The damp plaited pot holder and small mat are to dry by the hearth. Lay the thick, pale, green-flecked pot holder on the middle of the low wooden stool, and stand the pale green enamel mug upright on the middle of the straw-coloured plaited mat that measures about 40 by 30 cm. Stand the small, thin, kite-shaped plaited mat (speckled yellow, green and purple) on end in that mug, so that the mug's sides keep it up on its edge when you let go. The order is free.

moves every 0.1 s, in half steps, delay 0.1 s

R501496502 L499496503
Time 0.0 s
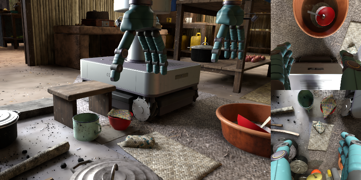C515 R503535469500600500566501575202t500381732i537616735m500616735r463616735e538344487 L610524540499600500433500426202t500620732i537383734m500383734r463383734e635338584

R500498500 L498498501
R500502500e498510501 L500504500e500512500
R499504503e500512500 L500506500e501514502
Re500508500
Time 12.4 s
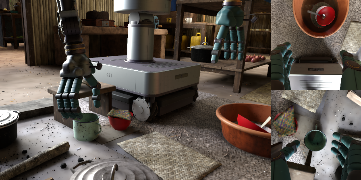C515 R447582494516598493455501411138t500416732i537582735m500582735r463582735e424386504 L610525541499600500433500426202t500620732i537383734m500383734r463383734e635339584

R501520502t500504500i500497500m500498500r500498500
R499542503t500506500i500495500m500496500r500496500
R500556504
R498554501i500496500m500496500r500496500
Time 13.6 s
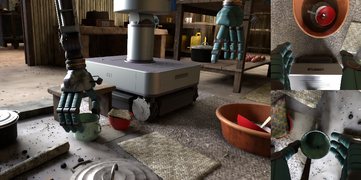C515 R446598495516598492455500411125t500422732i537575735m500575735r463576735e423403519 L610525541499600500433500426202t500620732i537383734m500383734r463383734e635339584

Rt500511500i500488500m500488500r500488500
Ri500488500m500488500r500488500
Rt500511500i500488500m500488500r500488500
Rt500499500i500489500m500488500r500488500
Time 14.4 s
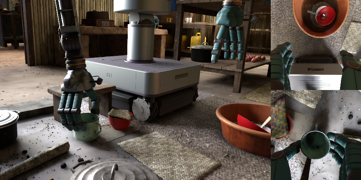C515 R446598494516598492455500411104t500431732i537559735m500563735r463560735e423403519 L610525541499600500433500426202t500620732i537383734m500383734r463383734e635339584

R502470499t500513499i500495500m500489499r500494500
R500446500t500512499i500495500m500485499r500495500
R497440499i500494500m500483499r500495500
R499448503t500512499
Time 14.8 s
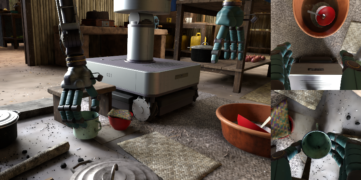C515 R446593494515598491454499411102t500436732i537556734m500566735r463557734e424397513 L610525541499600500433500426202t500620732i537383734m500383734r463383734e635339584

R503468503
hold
hold
hold
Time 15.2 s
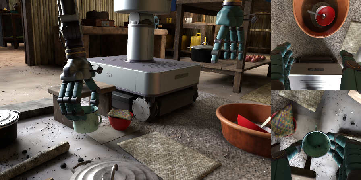C515 R447586494515598492455500411102t500435732i537555734m500566735r463556734e425390507 L610525541499600500433500426202t500620732i537383734m500383734r463383734e635339584

R526488490e531496475
R555482477
R586478463
R598480459501502502500
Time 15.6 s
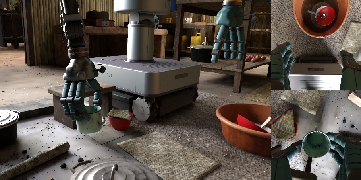C515 R452585492516598492455500411102t500435732i537555734m500566735r463556734e430389503 L610525541499600500433500426202t500620732i537383734m500383734r463383734e635339584

R608486457501508502500
R607490455501516502500
R606496458501518502500
R605498456500518500500
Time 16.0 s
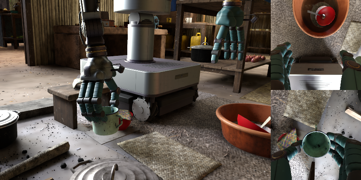C515 R473583483515598491449500414102t500435732i537555734m500566735r463556734e451386492 L610525541499600500433500426202t500620732i537383734m500383734r463383734e635339584

R606498458500518500500
R607498455498518501500
R608498457498518501500
R605498456498518501500
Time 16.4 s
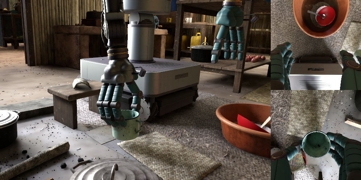C515 R495584474514599490437501422102t500435732i537555734m500566735r463556734e472387488 L610525541499600500433500426202t500620732i537383734m500383734r463383734e635339584

R603498457498520501500
R605500456498520501500
R601506457498518501500
R594512460498516501500
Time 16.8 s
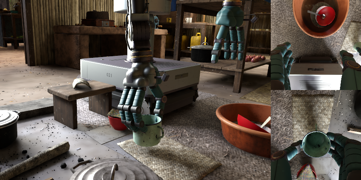C515 R517585465512599488426501432102t500435732i537555734m500566735r463556734e494389490 L610525541499600500433500426202t500620732i537383734m500383734r463383734e635339584

R563526474496510501500
R534536487
R508538499496500500500
R498528501t500510499i500498500m500488499r500497500 L498496501
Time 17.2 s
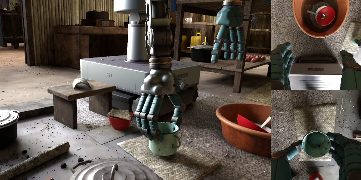C515 R531590459510599488421501439102t500435732i537555734m500566735r463556734e507398499 L610525541499600500433500426202t500620732i537383734m500383734r463383734e635339584

R494512500t500503500i500499500m500496500r500499500
Rt500499500i500501500m500501500r500501500
R494500502t500499500i500502500m500502500r500502500 L501498502
Rt500499500i500503500m500502500r500503500
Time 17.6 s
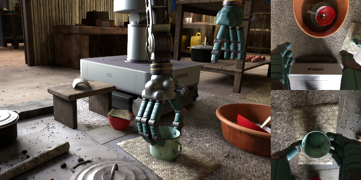C515 R532594458510599487421500439104t500434732i537555734m500566735r463556734e507403503 L610525541499600500433500426202t500620732i537383734m500383734r463383734e635339584

Rt500498500i500503500m500503500r500503500
Rt500495500i500507500m500506500r500508500
Rt500488500i500516500m500511500r500515500
Rt500484500i500520500m500515500r500519500
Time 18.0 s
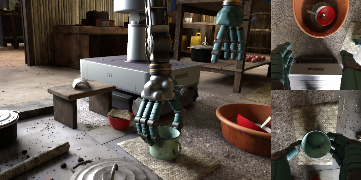C515 R531595458511598486421500439110t500431732i537559734m500570735r463560734e507404503 L610525541499600500433500426202t500620732i537383734m500383734r463383734e635339584

Rt500482500i500521500m500517500r500519500
Rt500488500i500515500r500514500
Rm500505499
Rm500499500
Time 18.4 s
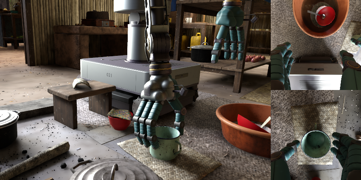C515 R531595458511598486421500439146t500413732i537582735m500588735r463582734e506404503 L610525541499600500433500426202t500620732i537383734m500383734r463383734e635339584

Rm500497500
hold
hold
hold
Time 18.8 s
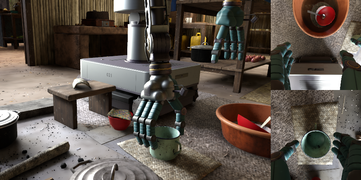C515 R531595458511598486421500439146t500412732i537585735m500587735r463585734e506404503 L610525541499600500433500426202t500620732i537383734m500383734r463383734e635339584

hold
R499464503
R494434507
R481418522497500499500
R462430551497500497500e476420443
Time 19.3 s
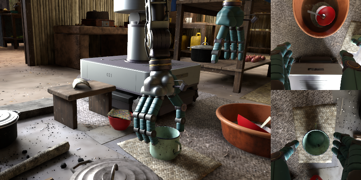C515 R531589459511598485421499439146t500411732i537585735m500586735r463585734e507395497 L610525541499600500433500426202t500620732i537383734m500383734r463383734e635339584

R445452574496500495500 L498498501
R433476588496500495500
R427494596496500495500
R427496596493502494500
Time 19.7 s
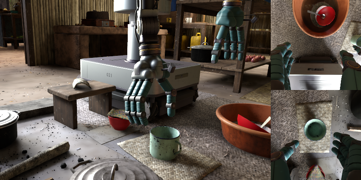C515 R520578472513597481421498439146t500411732i537585735m500586735r463585734e500383487 L610526540499600500433500426202t500620732i537383734m500383734r463383734e635339584

R427494596493502492500
R427494596495502491500
R427496596495500493500e419532518 L501496502
R427498596493500494500e428536523
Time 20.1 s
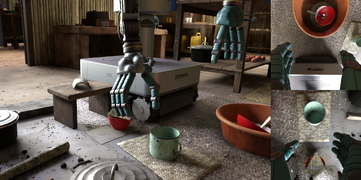C515 R505578490516596475420498440146t500411732i537585735m500586735r463585734e484386488 L610526540499600500433500426202t500620732i537383734m500383734r463383734e635339584

R429500595493502494500e428542530
R430502591493502494500e426546537
R438510579493502494500e438546541
R447520569
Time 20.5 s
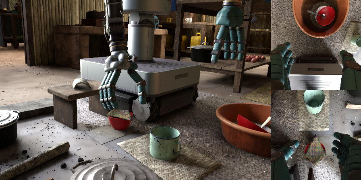C515 R491578509520594471420498440146t500411732i537585735m500586735r463585734e470394493 L610525541499600500433500426202t500620732i537383734m500383734r463383734e635339584

R460526552
R470524539
R480520525
R487512516
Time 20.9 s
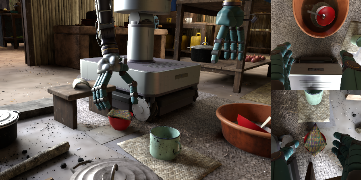C515 R482583520522592469420499440146t500411732i537585735m500586735r463585734e461402501 L610525541499600500433500426202t500620732i537383734m500383734r463383734e635339584

R495504508
hold
hold
hold
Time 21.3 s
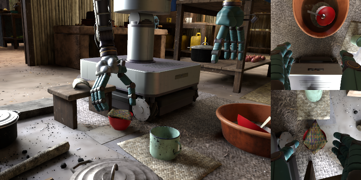C515 R480585523522593469420499440146t500411732i537585735m500586735r463585734e460404503 L610525540499600500433500426202t500620732i537383734m500383734r463383734e635339584

R500516500497500499500
R502534499
R503540501
R501530502498502501500
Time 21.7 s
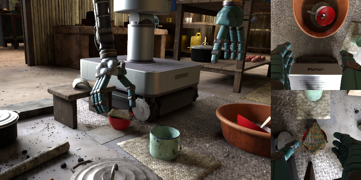C515 R481589522522592468420499440146t500411732i537585735m500586735r463585734e460407505 L610525541499600500433500426202t500620732i537383734m500383734r463383734e635339584

R499520503
R501514502
hold
R501500502500500500500
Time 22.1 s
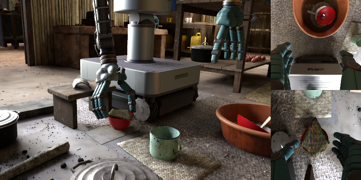C515 R481595522522592467419498441146t500411732i537585735m500586735r463585734e460412510 L610525541499600500433500426202t500620732i537383734m500383734r463383734e635339584

hold
Rt500503500i500497500m500498500r500497500
Rt500509500i500492500m500493500r500491500
R500496500t500511500i500489500m500489500r500489500
